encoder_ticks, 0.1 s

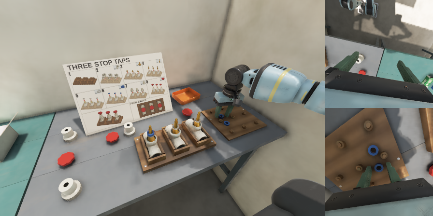R joints 120 64 -93 80 90 -84 31, 552 -485 822, 0 0 -100, 27 96 1, 42. L joints 140 64 -80 134 -66 103 -106, 349 260 995, 0 0 -100, 0 100 0, 110. Torso joints 333. Base. Camera 218 -32 1246, 73 -29 -62, -37 -93 0
3414,2777,986,2954,3075,1087,2403,42,3637,2774,1142,3574,1301,3218,840,110,333,0,0,2048

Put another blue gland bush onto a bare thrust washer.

3414,2777,986,2954,3075,1086,2404,2,3637,2774,1142,3575,1301,3218,840,110,333,0,0,2048
